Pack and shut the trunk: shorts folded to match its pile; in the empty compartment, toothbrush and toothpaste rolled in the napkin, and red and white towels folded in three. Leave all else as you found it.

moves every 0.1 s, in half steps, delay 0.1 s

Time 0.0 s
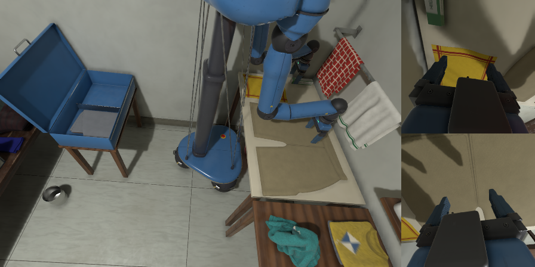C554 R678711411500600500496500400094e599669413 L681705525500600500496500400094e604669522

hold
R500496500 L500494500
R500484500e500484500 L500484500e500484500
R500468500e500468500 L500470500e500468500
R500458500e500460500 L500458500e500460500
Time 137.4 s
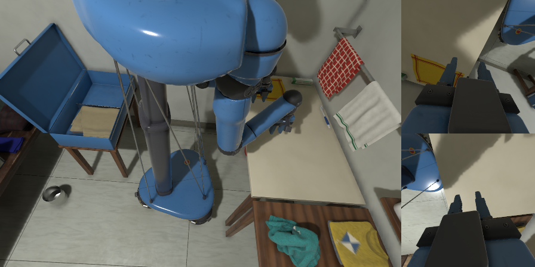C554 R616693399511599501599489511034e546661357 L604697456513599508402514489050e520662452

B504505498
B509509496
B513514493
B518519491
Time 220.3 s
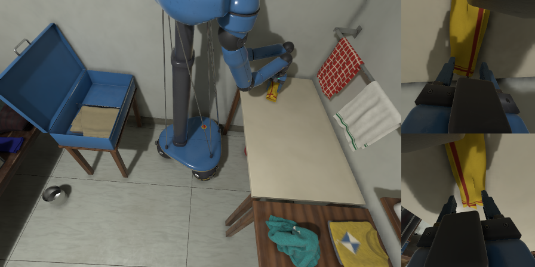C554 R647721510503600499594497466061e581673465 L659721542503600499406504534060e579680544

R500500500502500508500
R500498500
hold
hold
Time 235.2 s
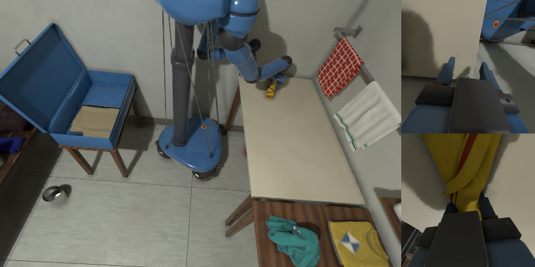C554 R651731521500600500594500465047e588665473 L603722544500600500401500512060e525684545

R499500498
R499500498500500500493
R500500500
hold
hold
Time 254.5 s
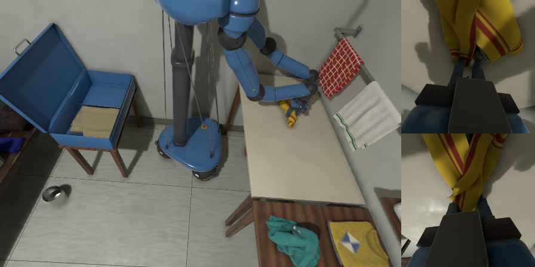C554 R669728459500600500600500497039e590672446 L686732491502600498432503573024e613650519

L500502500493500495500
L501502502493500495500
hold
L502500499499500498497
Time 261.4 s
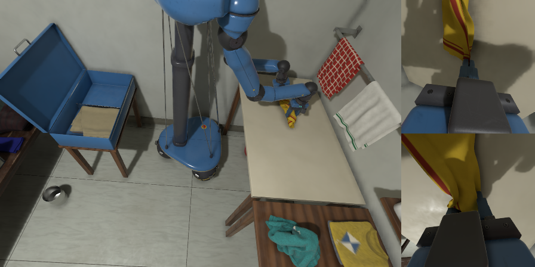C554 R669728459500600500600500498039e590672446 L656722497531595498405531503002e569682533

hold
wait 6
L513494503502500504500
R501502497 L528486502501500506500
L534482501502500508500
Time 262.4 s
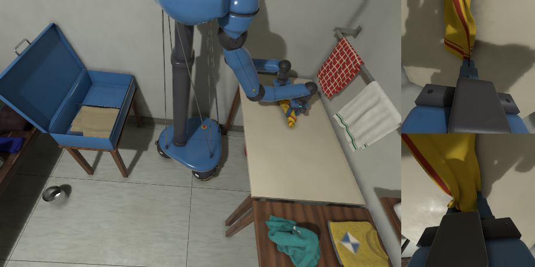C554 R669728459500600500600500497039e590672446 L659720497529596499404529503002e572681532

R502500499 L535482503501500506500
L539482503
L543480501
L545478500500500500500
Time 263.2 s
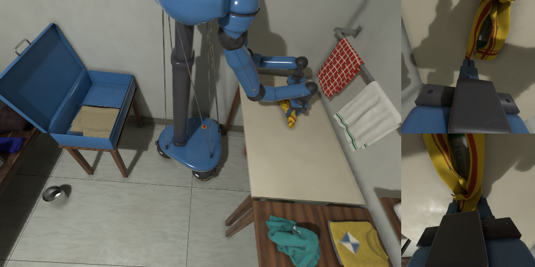C554 R670728459500600500600500497039e591671446 L679715497527596499404527503002e590672527

L558516500500500491500
R497500499 L549520500501500493500
L538526501499500494500
R496500500 L534528501498500492500
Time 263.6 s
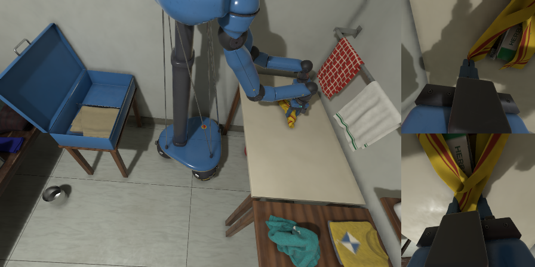C554 R669728459500600500600500497039e590672446 L691720497532595499405532503002e597667526

R494500501 L532528502500500491500
R493500499 L532526502501500493500
L533524504501500493500
L522514505
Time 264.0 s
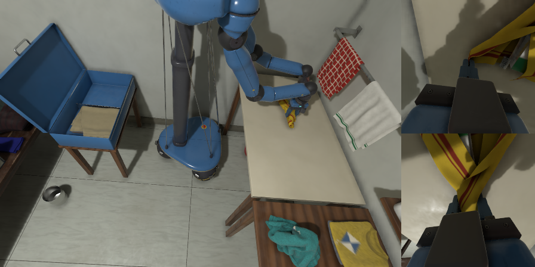C554 R669728459501600500600499496039e590672446 L697725496535594498407535504002e600665525

L510504506
R494502496
hold
hold
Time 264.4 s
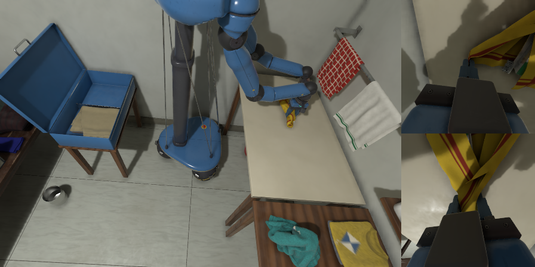C554 R669728460501600500600499496038e590672446 L698727496536593497407536504002e602663525

hold
hold
hold
hold
hold
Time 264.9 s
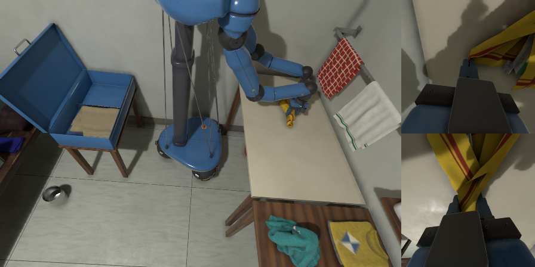C554 R669728460501600500600499496038e590672446 L698727496536593497407536504002e602663525

hold
hold
hold
hold
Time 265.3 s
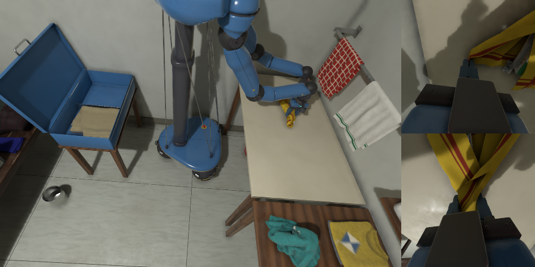C554 R669728460501600500600499496038e590672446 L698727496536593497407536504002e602663525

hold
hold
hold
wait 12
R495502494499500503492
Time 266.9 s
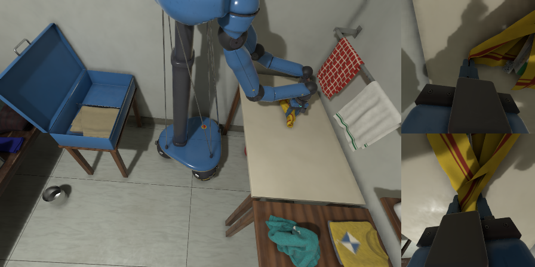C554 R669728460501600500600499496038e590672446 L698727496536593497407536504002e602663525

hold
hold
hold
hold
hold
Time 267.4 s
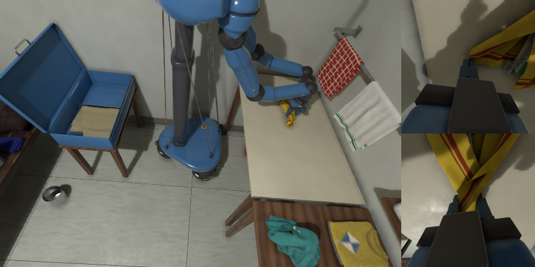C554 R669728460500600501600500496038e590672446 L698727496536593497407536504002e602663525

hold
hold
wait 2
R496504496 L491500500
R498506496 L479500493
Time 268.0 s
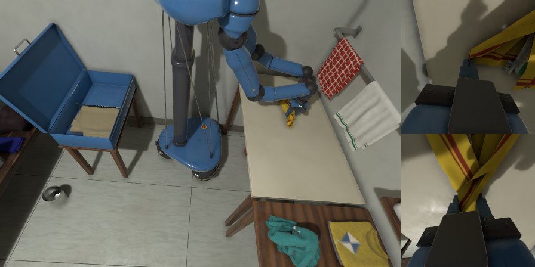C554 R669728460500600501600500496038e590672446 L698727496536593497407536504002e601664525

L482500496
hold
hold
hold
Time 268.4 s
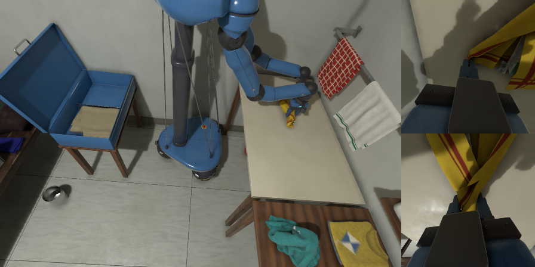C554 R669728459500600500600500496038e590672446 L695727496537593499407537504002e599666525

R497504499500500500528
hold
hold
hold
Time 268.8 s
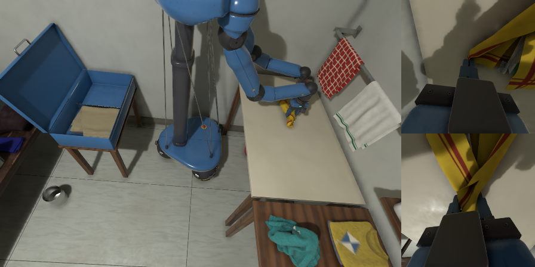C554 R669728459500600500600500496038e590672446 L695727495537593499407537504002e599666525

hold
hold
hold
hold
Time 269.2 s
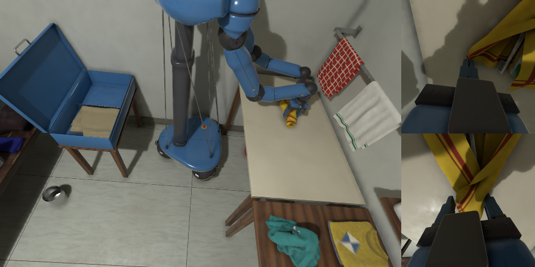C554 R669729459500600500600500496066e590672446 L695727495537593499407537504002e599666525

hold
hold
R500498500
R500480496
R500458487
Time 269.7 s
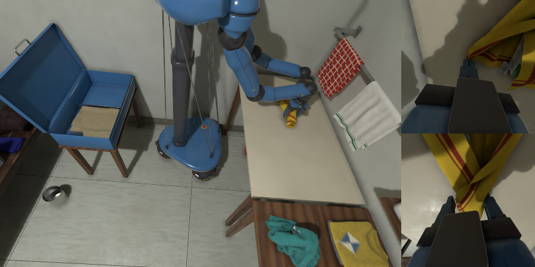C554 R669728459500600500600500496066e590672445 L695727495537593499407537504002e599666525

R500448478
R499450471
R497460472
R499472476
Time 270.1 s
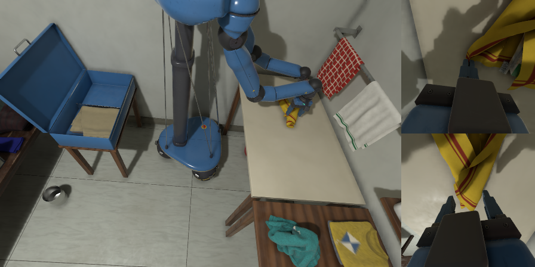C554 R669717454500600500600500496066e590672443 L695727495537593499407537504002e599666525

R499486485
hold
hold
R494496537515500499514 L503502501499500507500
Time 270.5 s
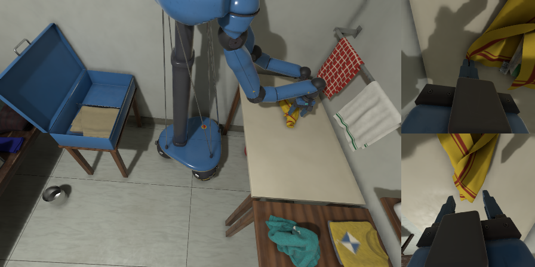C554 R668715451500600500600500497066e591672443 L695727495537593499407537504002e599666525

R490492574529500499500 L506502504501500515500
R488492584533500499500 L509502504500500518500
R488496584535500498500 L507502505500500518500
R493508575535500498500 L505502502501500515500
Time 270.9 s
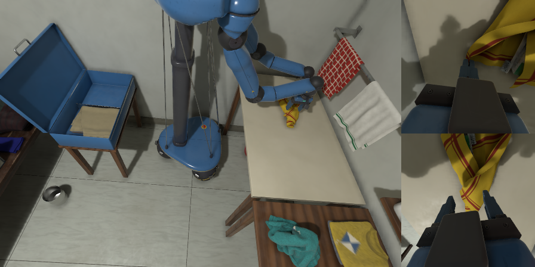C554 R666714466501598520600500496080e588673444 L696728496527596499404527504002e607658523

R501520564535500498500 L504500500501500511500
R503524559535500498500 L505500502500500509500
R503522555533500499500 L505500502499500507500
R502514535520500499500 L503500501500500504500
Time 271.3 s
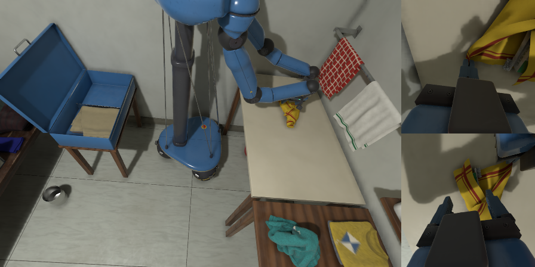C554 R666718481501589545600500497080e586674443 L698728496519598499402519504002e614650522

hold
hold
hold
hold
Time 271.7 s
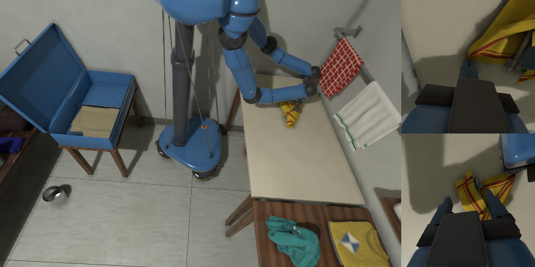C554 R666719484502587550600500497080e586674443 L698728497517598499402517504002e615649522

hold
hold
R499500498
hold
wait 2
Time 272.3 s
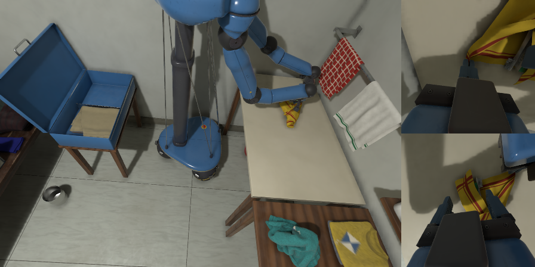C554 R666719483502587550600500497080e586674443 L698728497517598499402517504002e615649522

R499514503
R499530507
R499534507
R496530506
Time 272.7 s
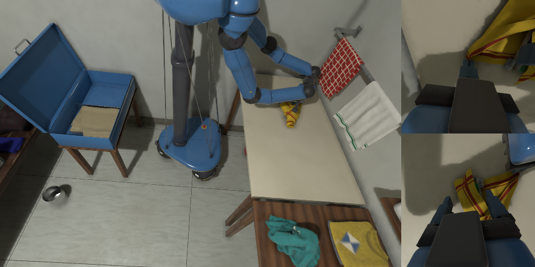C554 R666723484501587550600500497080e586674444 L698728497517598499402517504002e615649522

R487518504
R477506503
R478500500
R482498500
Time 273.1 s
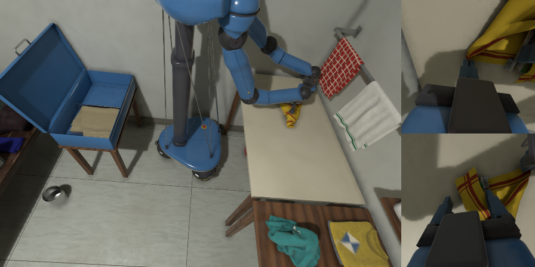C554 R662727485502587550600500497080e582676443 L698728497517598499402517504002e615649522

R485500501
R485500501
R485500501
R485500501
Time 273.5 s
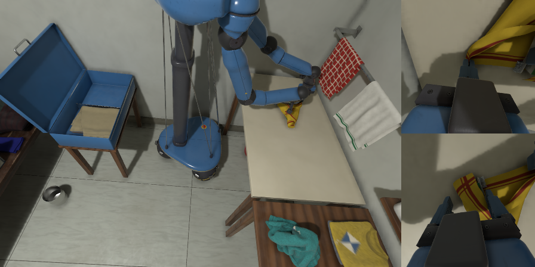C554 R659727485502587550600500497080e579678443 L698728497517598499402517504002e615649522

hold
hold
hold
R503490496
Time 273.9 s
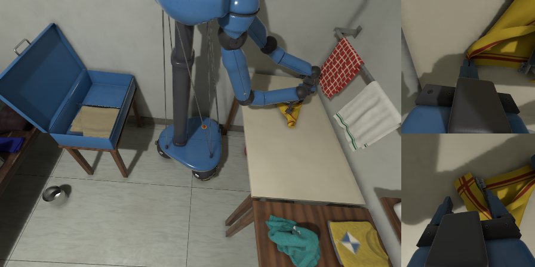C554 R658727485502587550600500497080e578678443 L698728497517598499402517504002e615649522

R505482493
R506478490
R506478486498500501500
R510474470487500500500 L497498499
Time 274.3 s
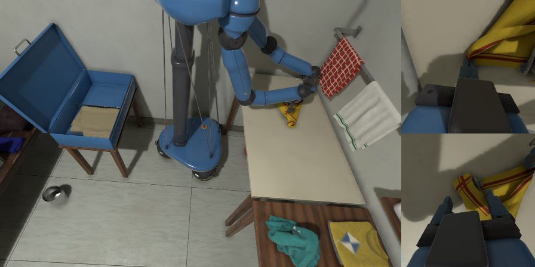C554 R659722483502587549600500497080e580678443 L698728497517598499402517504002e615649522

R512470452473500500500 L495496498
R512468443467500501500 L493498499
R512472443465500502500 L491498500
R513482445465500502500 L491498500
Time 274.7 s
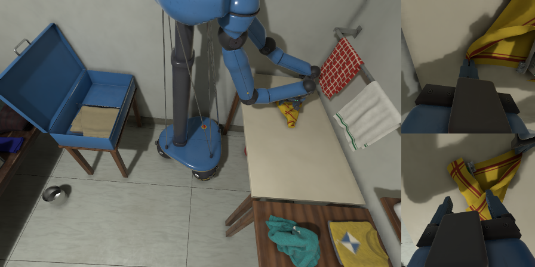C554 R662717473501595531600500496080e582676443 L697728496517598499402517504002e613651522

R513496446465500502500 L492496497
R515500450465500502500 L490496498
R513500454468500503500 L490496498
R508498471480500501500
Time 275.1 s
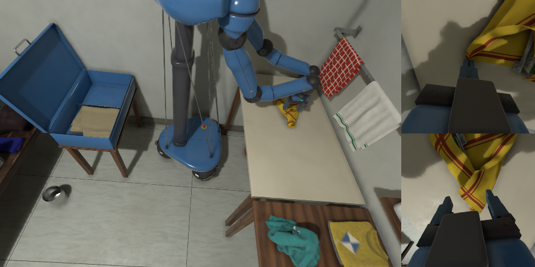C554 R665715460500600503600500496080e588673445 L695727496518598499402518504002e610655522

hold
hold
hold
hold
R492500502498502487493
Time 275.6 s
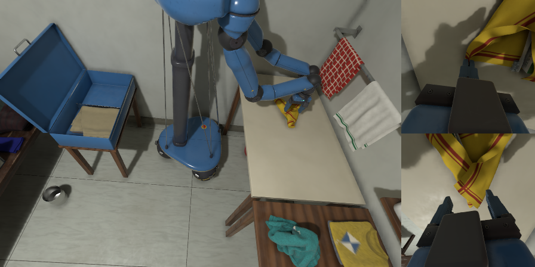C554 R666715459500600500600500496080e589673445 L694727496517598499402517504002e610655522

R487502504497502472500
R480502505497502468500
R480500505497504468500
R482500504498504470493
